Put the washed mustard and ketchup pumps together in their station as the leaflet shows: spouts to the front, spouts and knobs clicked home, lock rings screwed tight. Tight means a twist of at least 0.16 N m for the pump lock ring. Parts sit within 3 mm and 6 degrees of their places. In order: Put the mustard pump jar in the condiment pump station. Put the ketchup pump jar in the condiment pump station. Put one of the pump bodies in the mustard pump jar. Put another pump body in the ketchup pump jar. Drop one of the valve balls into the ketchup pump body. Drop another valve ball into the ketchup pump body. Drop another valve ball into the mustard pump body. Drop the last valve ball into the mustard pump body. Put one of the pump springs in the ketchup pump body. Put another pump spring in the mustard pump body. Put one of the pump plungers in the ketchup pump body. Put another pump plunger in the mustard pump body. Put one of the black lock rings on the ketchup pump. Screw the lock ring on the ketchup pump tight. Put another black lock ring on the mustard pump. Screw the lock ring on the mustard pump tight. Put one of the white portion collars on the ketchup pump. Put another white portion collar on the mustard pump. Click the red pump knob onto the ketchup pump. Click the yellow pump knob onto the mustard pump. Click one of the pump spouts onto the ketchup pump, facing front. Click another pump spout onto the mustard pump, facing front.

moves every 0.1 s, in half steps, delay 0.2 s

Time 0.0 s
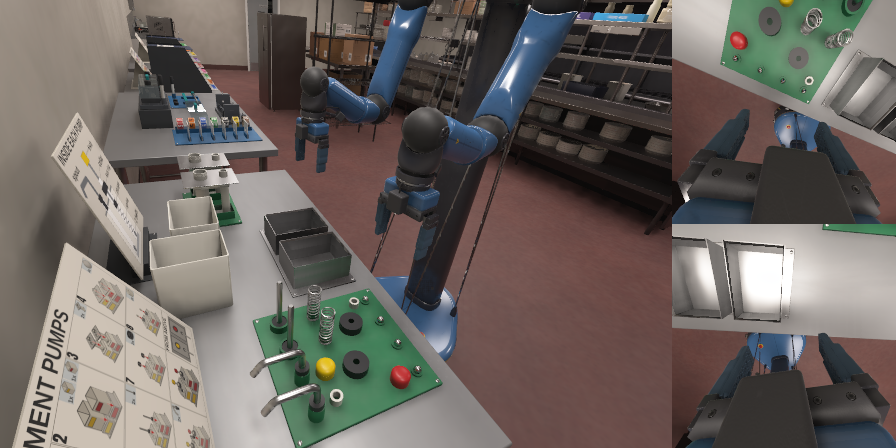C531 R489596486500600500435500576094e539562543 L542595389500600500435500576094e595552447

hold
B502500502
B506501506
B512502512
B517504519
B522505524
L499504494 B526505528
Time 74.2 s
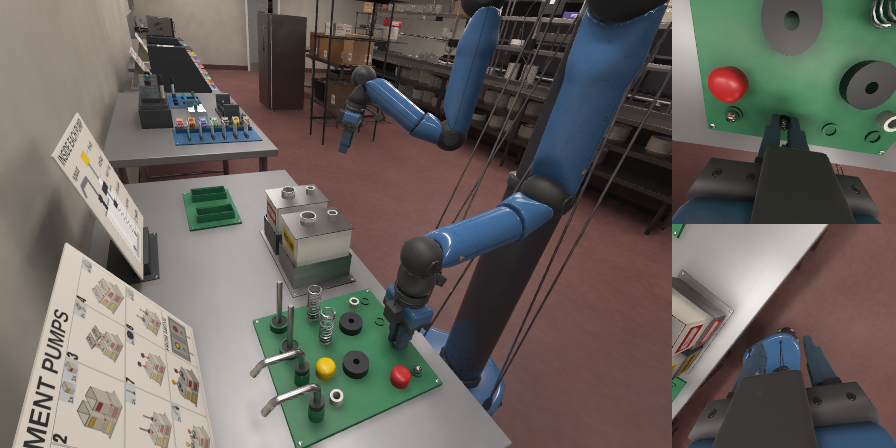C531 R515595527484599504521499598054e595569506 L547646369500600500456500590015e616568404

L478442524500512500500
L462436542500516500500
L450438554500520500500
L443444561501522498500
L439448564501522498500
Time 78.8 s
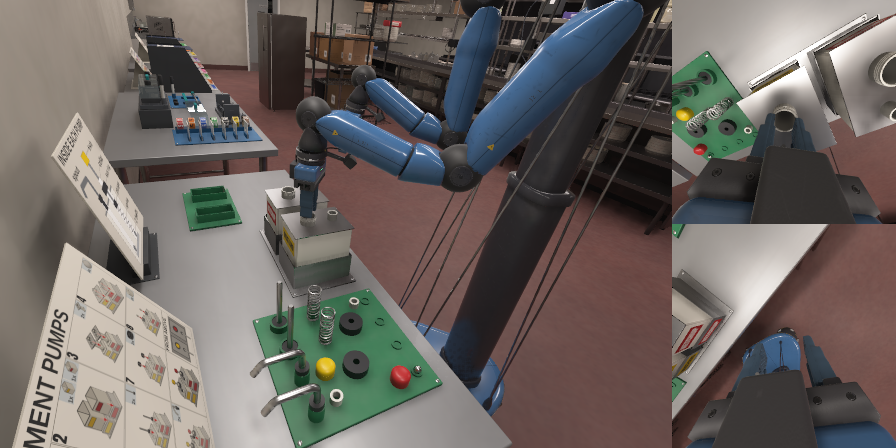C531 R515595527484599504521499598054e595569506 L493601426500600500521500598035e569559409

L560512429500482500500
L566524424500482500500
L566530424498480499500
L564534424498480499500
L563536426500482500500
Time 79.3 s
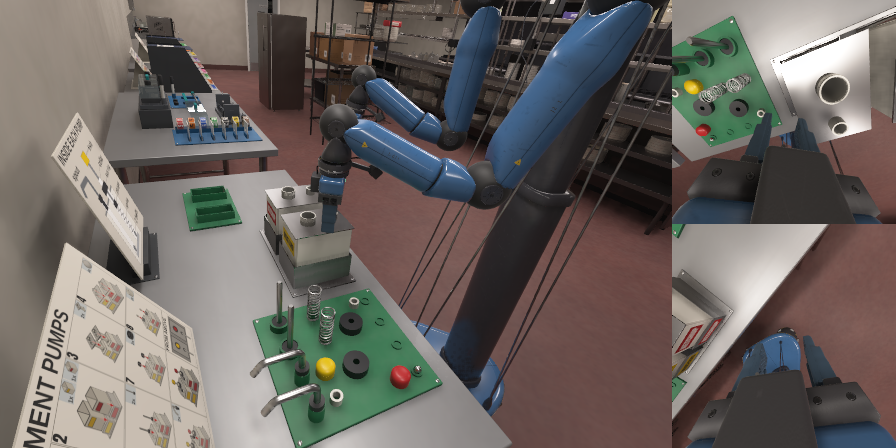C531 R515595527484599504521499598054e595569506 L509604408500600500505500600035e586566402

L564536427500482500500
L564536427498480499500
L565538425498480499500
L564536424498482499500
L564536424498482499500
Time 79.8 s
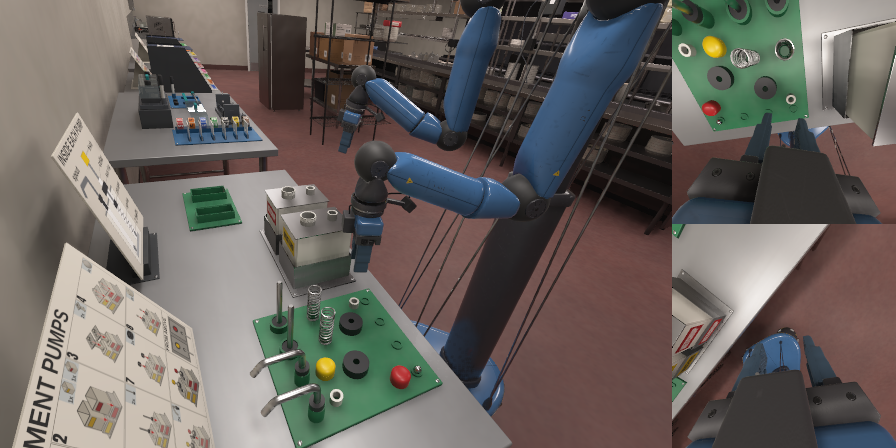C531 R515595527484599504521499598054e595569506 L527614387500600500487500599035e605569400

L563538426500480500500
L563540426500480500500
L561540428498480499500
L561544428498482499500
L557548432498482499500
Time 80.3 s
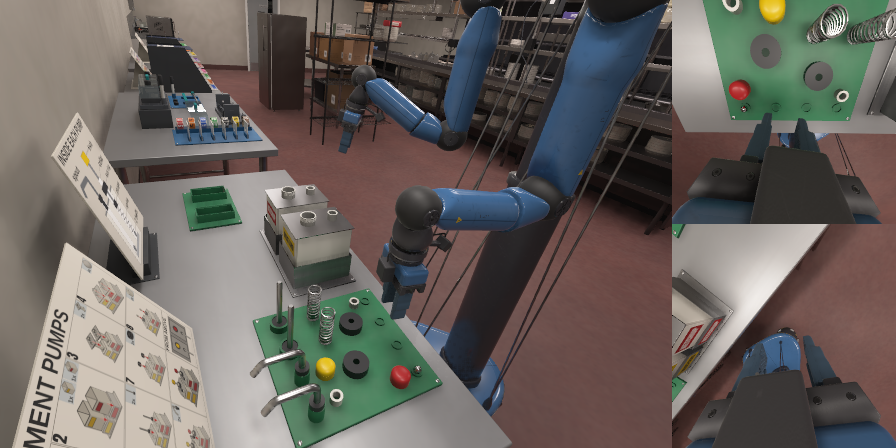C531 R515595527484599504521499598054e595569506 L544625367500600501469499595035e615568404

L551552440498482499500
L533550459497488501500
L514542481497494501500
L504524493498496499500
hold
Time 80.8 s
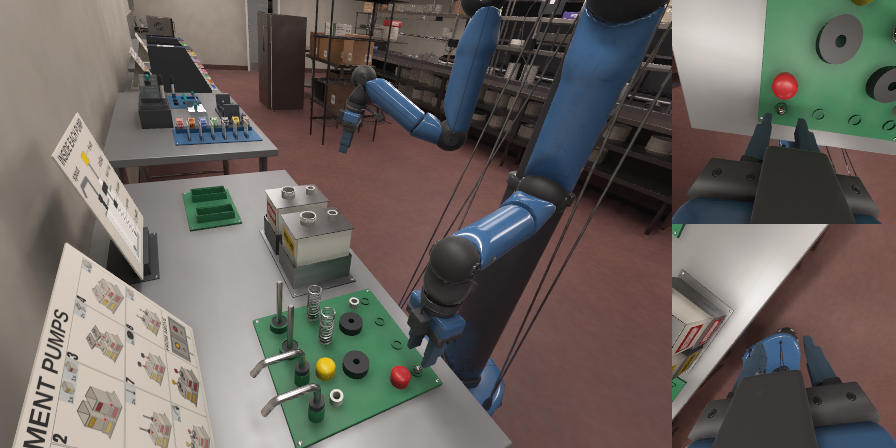C531 R515595527484599504521499598054e595569506 L555638354499600500457499590035e615568406

hold
L500500500
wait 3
L500514500
L500530500
L500534500
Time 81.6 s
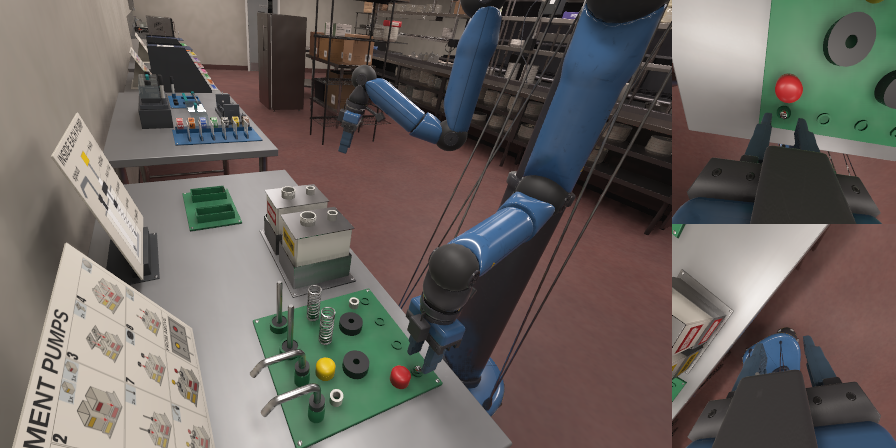C531 R515595527484599504521499598054e595569506 L555639353500600500456500590035e614568406

L500530500
L501518498
hold
hold
hold
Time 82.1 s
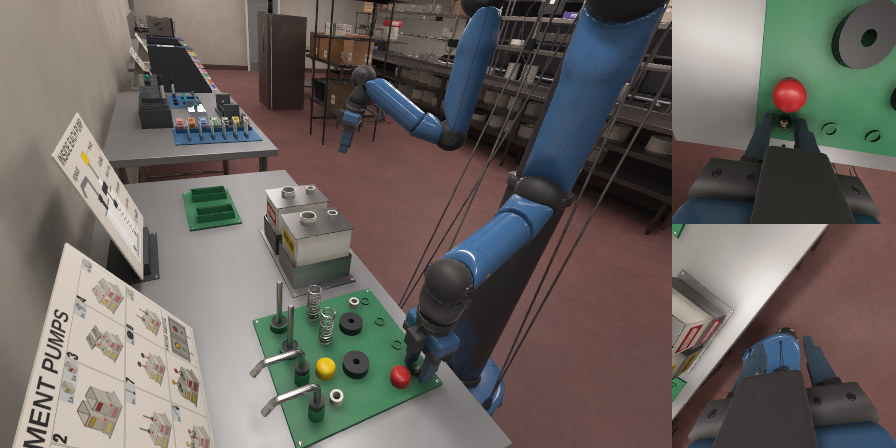C531 R515595527484599504521499598054e595569506 L555647353500600500456500590035e613568405

L499500502500500500475
hold
hold
hold
hold
hold
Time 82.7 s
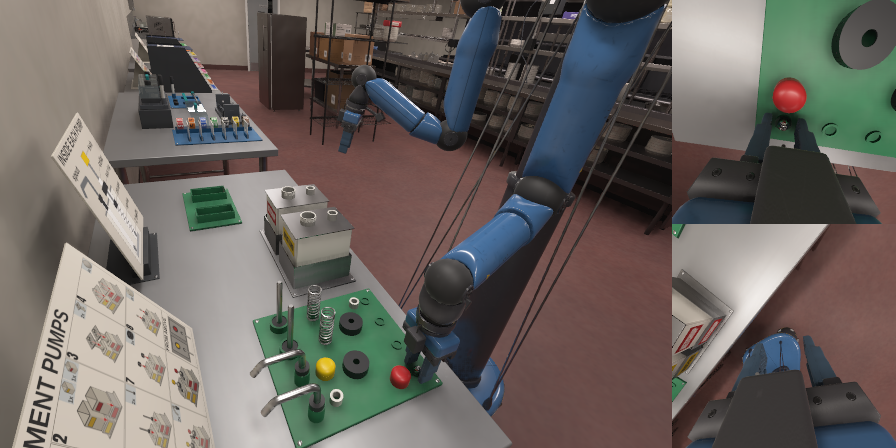C531 R515595527484599504521499598054e595569506 L555647353500600500456500590025e613568405

hold
hold
L501498498500500500495
hold
L500500500
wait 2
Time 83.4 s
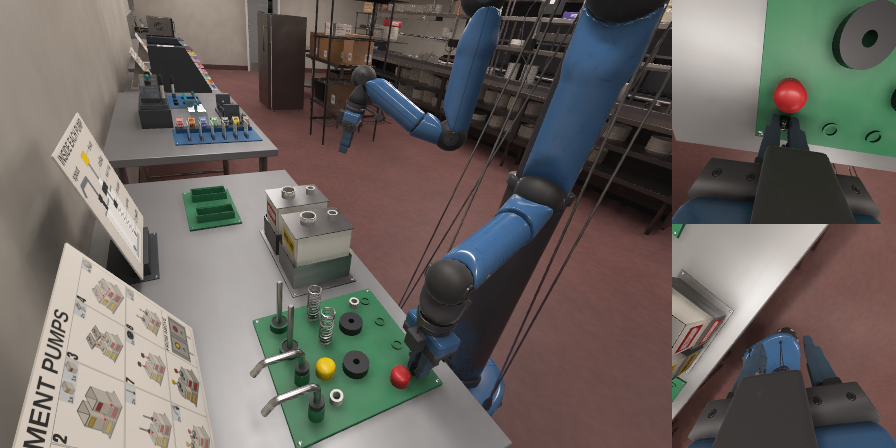C531 R515595527484599504521499598054e595569506 L555646353500600500456500590015e613568405

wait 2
L499476502500504500500
L497452505500506500500
L489434521500512500500
L479424541500518500500
L467426557500522500500
